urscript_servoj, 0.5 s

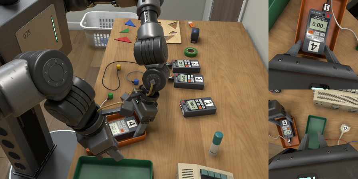R joints 122 55 -103 129 -72 9 -48, 476 -282 165, 31 22 -93, 58 -82 0, 30. L joints 104 -6 -116 81 -50 36 -139, 462 -80 24, -30 -21 -93, -58 81 0, 78. Torso joints 589. Camera 620 -625 686, -20 72 -66, 96 27 0
servoj([2.1301, 0.9563, -1.7971, 2.2514, -1.2514, 0.1489, -0.8399]) # right
rq_move(185) # right
servoj([1.8208, -0.1084, -2.0271, 1.4215, -0.8688, 0.6197, -2.4314]) # left
rq_move(75) # left
set_torso([0.589])

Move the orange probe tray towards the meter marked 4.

servoj([1.8770, -0.0886, -2.0157, 1.4164, -0.8891, 0.6815, -2.4446]) # left
